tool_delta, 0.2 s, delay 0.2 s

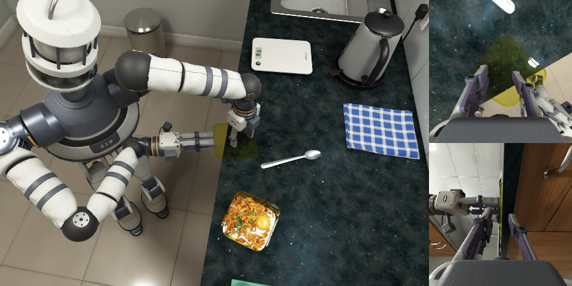R -17 852 511, 100 0 9, 0 100 0, 32. L 85 831 520, 0 100 0, -71 0 -70, 49. Camera 1766, 0 86 51, 100 0 0

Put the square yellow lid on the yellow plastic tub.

R500500511500500500468 L500501502499500500501
